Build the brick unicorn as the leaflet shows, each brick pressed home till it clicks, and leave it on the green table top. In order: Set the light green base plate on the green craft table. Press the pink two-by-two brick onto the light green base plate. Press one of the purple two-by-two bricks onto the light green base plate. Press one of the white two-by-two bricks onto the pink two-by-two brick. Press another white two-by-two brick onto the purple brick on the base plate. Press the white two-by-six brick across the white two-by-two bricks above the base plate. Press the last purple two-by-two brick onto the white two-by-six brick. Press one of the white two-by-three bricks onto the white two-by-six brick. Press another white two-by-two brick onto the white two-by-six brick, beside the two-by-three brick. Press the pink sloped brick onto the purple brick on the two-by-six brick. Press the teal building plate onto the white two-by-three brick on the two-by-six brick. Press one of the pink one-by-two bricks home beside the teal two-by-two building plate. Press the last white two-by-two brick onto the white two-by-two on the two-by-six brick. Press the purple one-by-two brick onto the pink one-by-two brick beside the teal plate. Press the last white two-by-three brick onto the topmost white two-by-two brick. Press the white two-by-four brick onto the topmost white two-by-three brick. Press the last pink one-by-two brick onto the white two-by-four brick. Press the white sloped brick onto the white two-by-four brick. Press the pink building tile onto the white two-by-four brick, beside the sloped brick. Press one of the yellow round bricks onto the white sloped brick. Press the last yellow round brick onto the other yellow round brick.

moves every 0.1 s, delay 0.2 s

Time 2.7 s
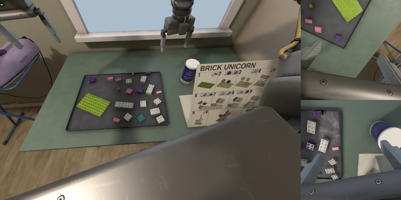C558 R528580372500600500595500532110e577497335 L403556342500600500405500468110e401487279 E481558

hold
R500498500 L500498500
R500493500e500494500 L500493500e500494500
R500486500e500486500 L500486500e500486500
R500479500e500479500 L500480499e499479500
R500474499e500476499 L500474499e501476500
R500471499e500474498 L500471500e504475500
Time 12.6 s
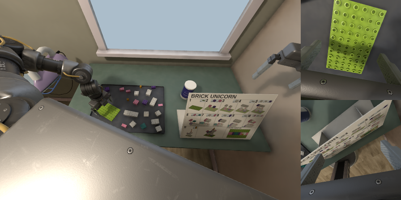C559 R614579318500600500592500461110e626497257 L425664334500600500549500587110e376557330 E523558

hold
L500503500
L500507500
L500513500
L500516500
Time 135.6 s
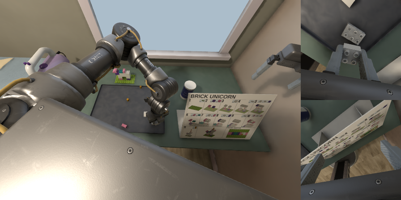C559 R613580318500600500592501461110e626498258 L507654310500600500588500547030e472558352 E523558

L466490563500480500500
L466490563500480500500
L466490562500480500500
L465490563501480500500e456486497
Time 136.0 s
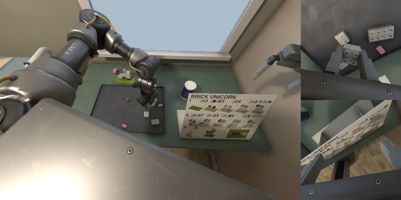C559 R614580318500600500592500461110e626498257 L494650334500600500573500569030e446552357 E523558

L466490563501480500500
L466490563500480501500
L466490563500480501500
L466489562501480500500
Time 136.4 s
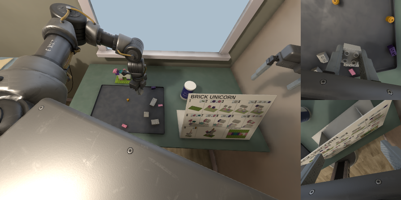C559 R614581318500600500592500461110e627498258 L481647358501600500552500586030e428548356 E523558

L466490562501480500500
L465490563501480500500
L467491561500481500500
L470496555501485500500
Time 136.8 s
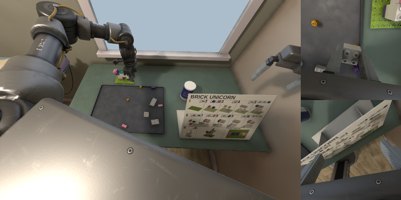C559 R614581318500600500592500461110e626498258 L468643383500600500527500596030e421546355 E523558

L476503547501491501500
L485511529501496501500
L494514513
L499511502
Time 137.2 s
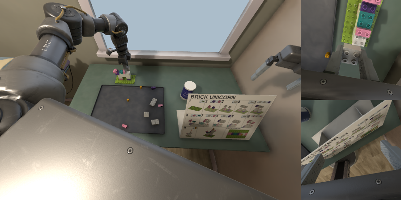C559 R614581318500600500592500461110e627498258 L456641405501600499506501600030e427548356 E523558

L501505500
hold
hold
hold
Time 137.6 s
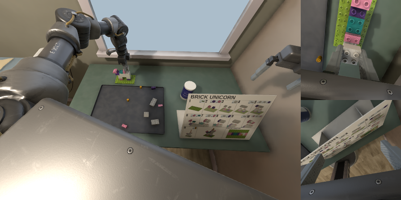C559 R614581318500600500592500461110e627498258 L454645408500600500505500600030e430552356 E523558

hold
hold
L500500499
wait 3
L502501499500499500500
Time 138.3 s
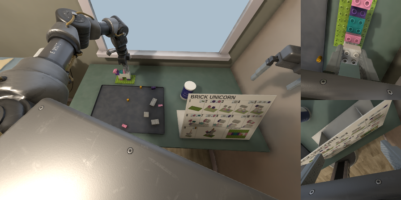C559 R614581318500600500592500461110e626498258 L454645408500600500505500600030e430552356 E523558

L503503498
L503508498
L500513499
L498514500
L497512501
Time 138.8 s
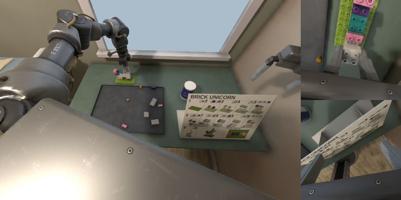C559 R614581318500600500592500461110e626498258 L455647408500600500505500600030e431553357 E523558

L498508500
L499505500
L501501500
L502501500
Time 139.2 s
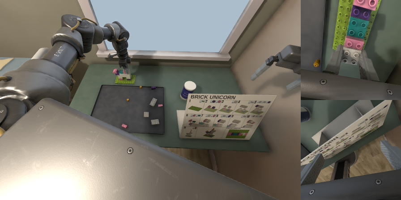C559 R614581318500600500592500461110e626498258 L454652408500600500505500600030e431556356 E523558

L500501501
L498501501
L498501500
L499500498
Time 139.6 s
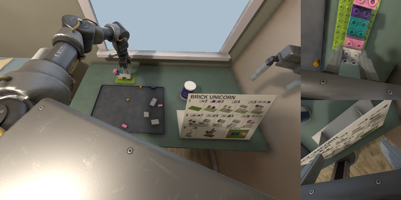C559 R614581318500600500592500461110e626498258 L454652408500600500505500600030e432556357 E523558

L501500498
L502500499
L501500500
L499501501
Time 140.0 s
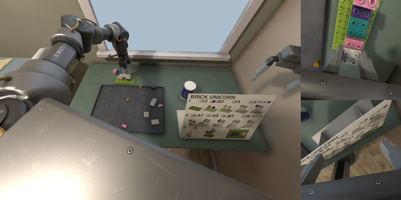C559 R614581318500600500592500461110e627498258 L454652407500600500505500600030e431556356 E523558

L499503501
L499506501
L499508500
L499510501
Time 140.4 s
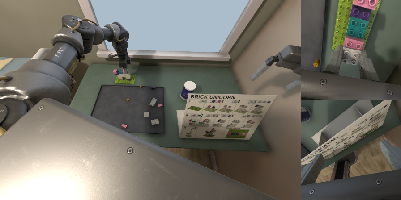C559 R613581318500600500592500461110e626498258 L454652408500600500504500600030e431556357 E523558

hold
hold
L499504500
L499501500
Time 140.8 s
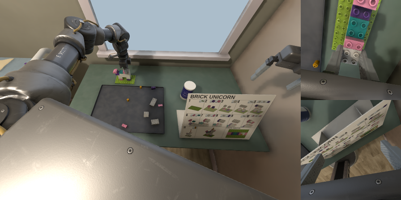C559 R613581318500600501592501461110e626498259 L454653408500600500504500600030e432557357 E523558

hold
hold
L500500499
hold
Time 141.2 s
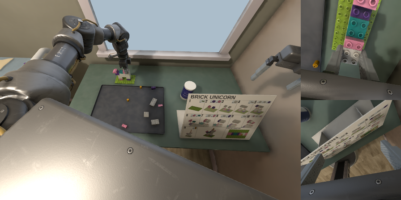C559 R614581318500600500592500461110e627498258 L454653408500600500504500600030e432557356 E523558

hold
hold
L500500500500500500517
hold
hold
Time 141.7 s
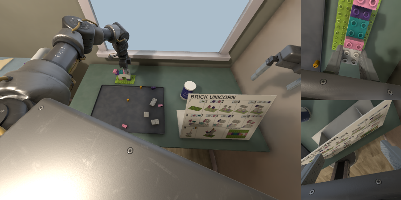C559 R614581318500600500592500461110e626498258 L454653408500600500505500600030e432557356 E523558

hold
hold
L500500500
L500496500
L500489500
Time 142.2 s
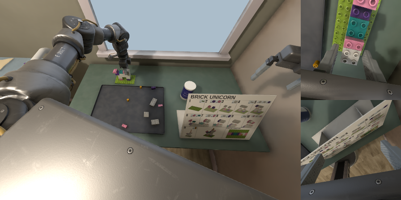C559 R614581318500600500592500461110e626498258 L454653408500600500505500600047e432557356 E523558

L505482497500503500500
L515478492500509500500
L531485485500521500500
L548499478500535500500
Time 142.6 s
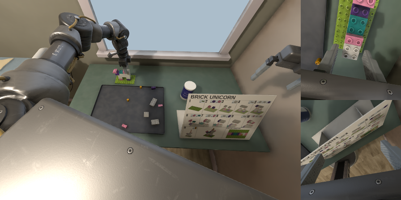C559 R614581318500600500592500461110e627498258 L455648407500600500507500600047e431554356 E523558

L559513472500546500500e529497503
L563519470500550500500e537500503
L563520470500551500500
L563521469500551500500
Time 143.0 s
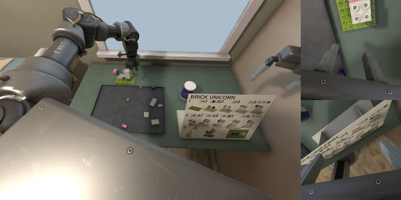C559 R614582318500600500592500461110e627499258 L474649398500600500552500585047e436552357 E523558

L560520471500548500500
L555522473500542500500e545514493
L541522480500530500500e535518493
L523521489500515500500
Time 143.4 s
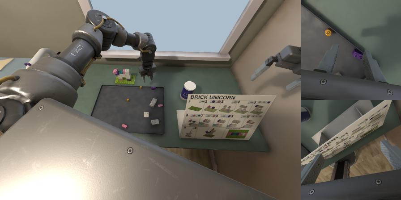C559 R614581318500600500592500461110e627498258 L497657387500600500594500535047e453553356 E523558

L508515496
L501508500500500499500
hold
hold
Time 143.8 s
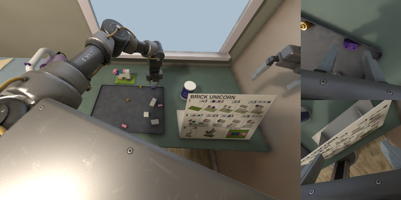C559 R613581318500600500592500461110e626498258 L506664383500600500599500515047e463559354 E523558

L500499500500500500500
L500500500
L499502500
L499506500
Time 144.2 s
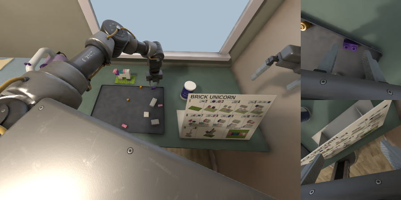C559 R614581318500600500592500461110e626498258 L506664383500600500599500515047e463559354 E523558

L499511500
L499514500
L500513499
L500510499
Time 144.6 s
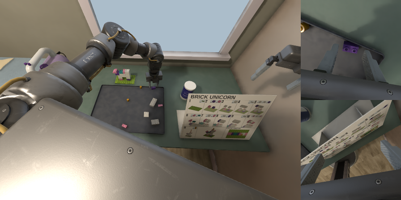C559 R614581318500600500592500461110e626498258 L506667383500600500599500515047e464561354 E523558

hold
hold
hold
L500500500500499500480
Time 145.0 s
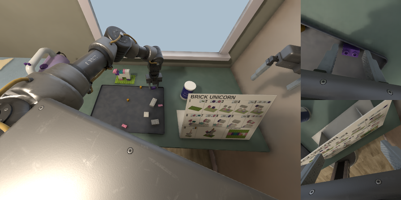C559 R614581318500600500592500461110e626498258 L506670383500600500599500515047e465564353 E523558

hold
L500500500
hold
L500500500500500500494
hold
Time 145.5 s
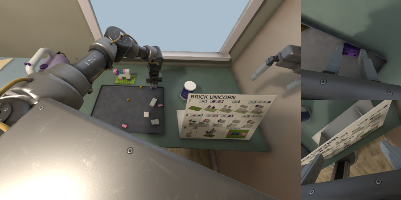C559 R614581318500600500592500461110e626498258 L506670383500600500599500516030e465564353 E523558

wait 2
L499493500
L498485501
L494472503500496500500
L486463506500489500500
L469461514500476500500
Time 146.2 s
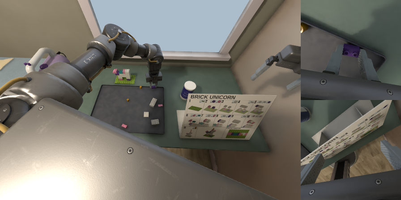C559 R614581318500600500592500461110e626498258 L505667383500600500599500516030e464562353 E523558

L452466521500465500500
L441473525499458500500
L438476527499456500500e453489502
L439477527500456500500e457489501
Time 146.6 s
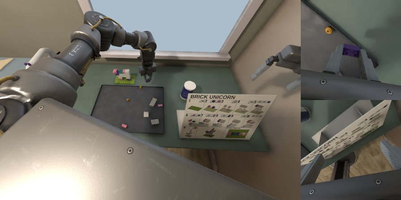C559 R613581318500600500592500461110e626498258 L492653389500600500587500549030e451554357 E523558

L440477526500457500500e461489498
L441478526500457501500
L442480526500459501500
L450488522500468500500
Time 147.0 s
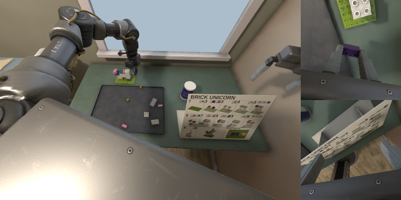C559 R613582318500600500592500461110e627499258 L469645399501600500545500589030e434551357 E523558

L460496517500478500500
L476506510500489500500
L490512504
L499510501
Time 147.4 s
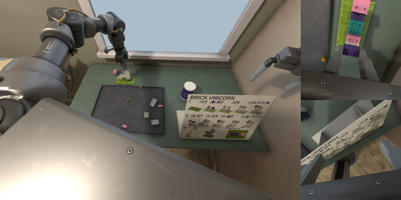C559 R614582318500600500592500461110e627499258 L451641407501600500507500600030e426550356 E523558

hold
hold
hold
Re498504499 L500502499
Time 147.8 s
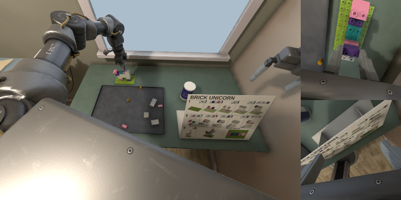C559 R613582318500600500592500461110e627499258 L449644408500600500505500600030e426553356 E523558

L500505499
L500505500
L500503501
hold
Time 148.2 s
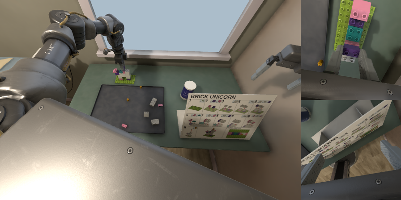C559 R614580318500600500592500461110e626498258 L449644408500600500506500600030e426552356 E523558

L501501499
L500501500
L499501501
L498501500
L499500498
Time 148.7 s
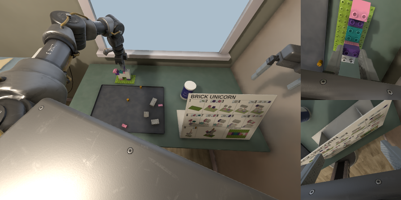C559 R614580318500600500592500461110e626498258 L449644408500600500506500600030e426553356 E523558

L500500498
L502500499
L501501500
L499501501
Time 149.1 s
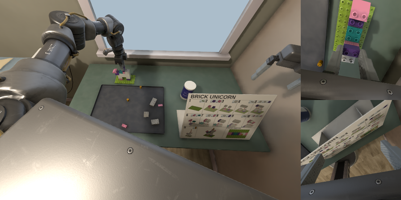C559 R614580318500600500592500461110e626498258 L449644408500600500506500600030e425553356 E523558

L499503501
L499505501
L499506500
L499506500
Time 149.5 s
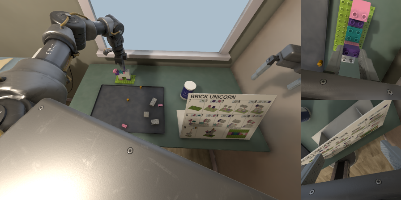C559 R613580318500600500592500461110e626498258 L449644408500600500506500600030e426553356 E523558

hold
hold
L500503500
L500502500
L500501500
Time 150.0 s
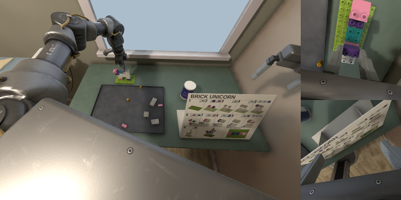C559 R613580318500600501592500461110e626498258 L449645408500600500506500600030e426554356 E523558

hold
hold
L499501500500499500517
hold
hold
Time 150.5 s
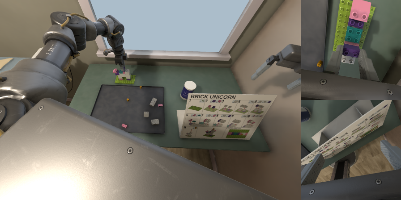C559 R614580318500600500592500461110e626498258 L449645408500600500506500600030e426553356 E523558

hold
hold
hold
L501496500
L501490500
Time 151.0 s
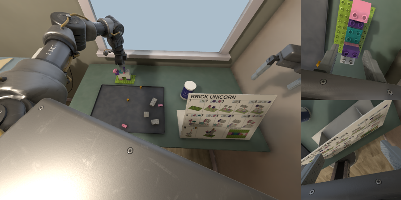C559 R614580318500600500592500461110e626498258 L449645408500600500505500600047e426554356 E523558

L504484494
L509482483
L518488468500499501500e481484496
Re500500499 L527498453500497500500e481489495
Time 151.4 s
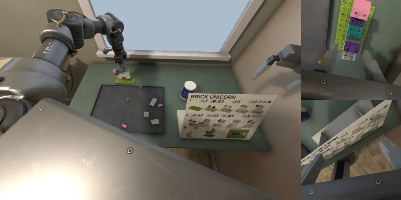C559 R614580318500600500592500461110e626498258 L450641406500600500505500600047e425551355 E523558

L533508443500497500500
L535512440500496500500
L536514439499497500500
L535514440499496500500
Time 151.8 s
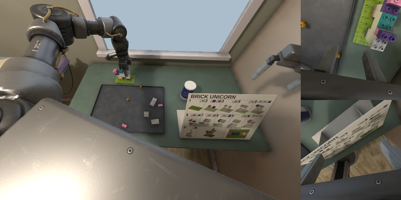C559 R614580318500600500592500461110e626498258 L460641388500600501502499600047e417547354 E523558

L536515439499496500500
L537514439e524513505
L536514439499497500500e529513505
L536514439500496499500e538505506
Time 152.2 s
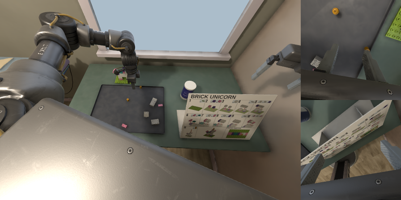C559 R614580318500600500592500461110e626498258 L474646365500600500496500600047e419553354 E523558

L536514439500496499500e546506505
L536514439500496500500e553512503
L536513439499496500500e557517499
L536514440499497500500e565512495
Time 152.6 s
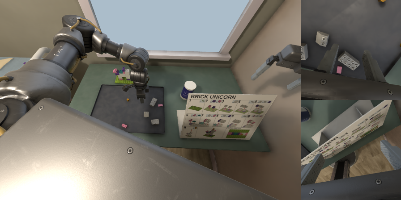C559 R614580318500600500592500461110e626498258 L488652341500600501492499600047e433556357 E523558

L533514443500497500500e567509491
L529516450e559516487
L521517463e540520488
L512518481499499500500e520517492
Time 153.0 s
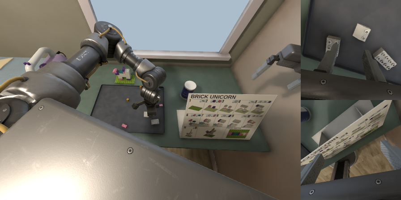C559 R614580318500600500592500461110e626498258 L500656321500600500488500599047e458561355 E523558

L504514493e506512496
L500507499
hold
hold
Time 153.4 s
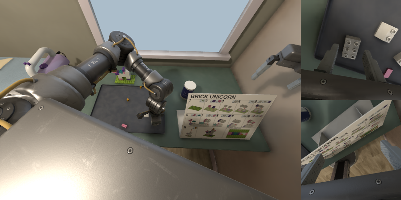C559 R614580318500600500592500461110e626498258 L506663311499600500486500599047e469567351 E523558

hold
L500504501
L499508501
L499515501
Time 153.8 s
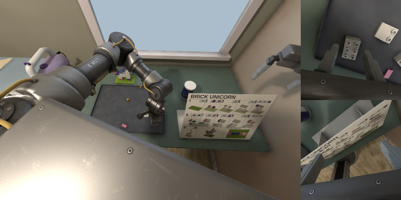C559 R613580318500600500592500461110e626498258 L505663311500600500486500599047e468568351 E523558

L499518500
L499517500
L500512500
L500507500
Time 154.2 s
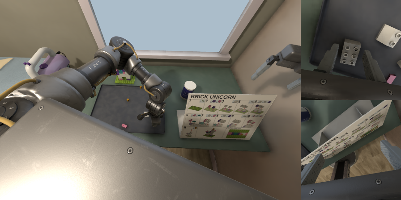C559 R614580318500600500592500461110e626498258 L505669312500600500486500599047e468572351 E523558

hold
hold
hold
L500499500500500499480
hold
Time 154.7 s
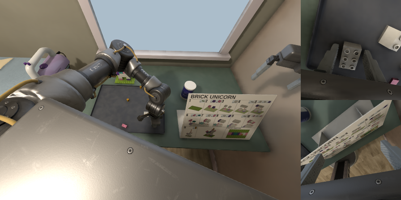C559 R614580318500600500592500461110e626498258 L505672312500600500486500599047e467575350 E523558

hold
hold
hold
L500500500500500500494
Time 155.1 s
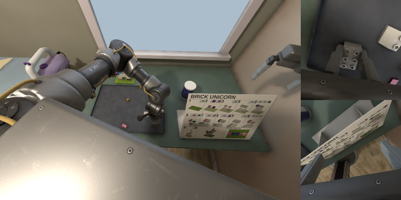C559 R614580318500600500592500461110e626498258 L505672312500600500486500599031e467575350 E523558

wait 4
L500493500
L500485501
L497472507
L491464516500501501500e489464511
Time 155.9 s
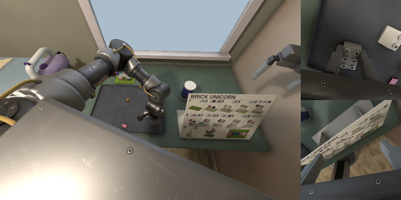C559 R614580318500600500592500461110e626498258 L505670312501600500486500599030e467574350 E523558

L482464533500502501500e469461515
L473471549500503501500e452466514
L468479559500503500500e440474511
L467482562500504500500e441474507
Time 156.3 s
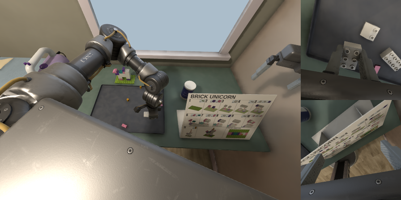C559 R613580318500600500592500461110e626498258 L502659318500600500488500599030e462563354 E523558

L467483562500504500500
L467483561500504500500
L468483561501504500500
L468484561501504500500
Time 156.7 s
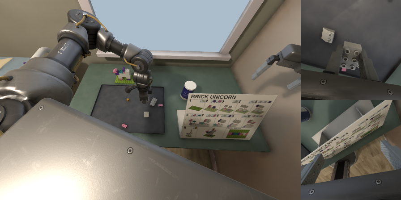C559 R614580318500600500592500461110e626498258 L488650344500600499493501600030e440552357 E523558

L467484562501504500500e473482496
Re500500500 L467483562500503500500e481484496
L468483562500503500500e488486497
L468484561500504501500
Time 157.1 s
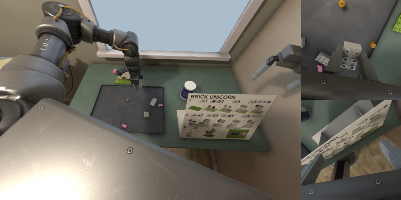C559 R614581318500600500592500461110e627499258 L476645368501600500499500600030e425548356 E523558

L468482562501504501500
L468485560501504500500
L471491554501503500500
L477498544
